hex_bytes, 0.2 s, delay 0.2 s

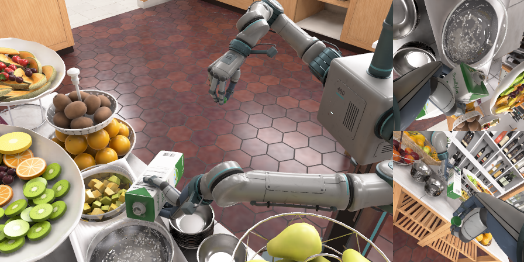R 78 574 877, -11 99 -9, -69 -14 -71, 19, tips 15 29 122, 24 62 123, 6 64 122, -8 29 64, -17 31 56. L -115 632 558, -89 2 45, 0 -100 4, 60, tips 5 -13 121, 22 -88 123, 5 -90 123, -12 -93 119, -28 -96 101. Camera 833, 0 62 78, 100 0 0

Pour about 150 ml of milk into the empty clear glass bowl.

800800800800800800F4080080080080080080080080080080080080080080080080080080080080080082C800800800800800800800800800800800800800800800
